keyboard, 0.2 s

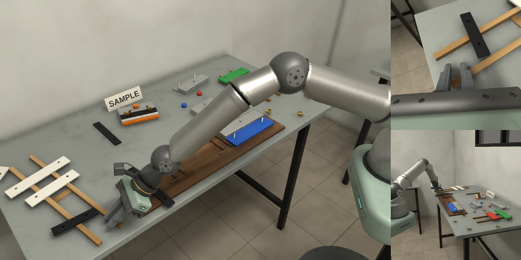R -222 737 573, -67 69 -28, -39 0 92, 15. Camera 768, 0 61 79, 100 0 0

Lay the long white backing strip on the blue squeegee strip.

> d1 r9 w3 i2 e9 l7 z16
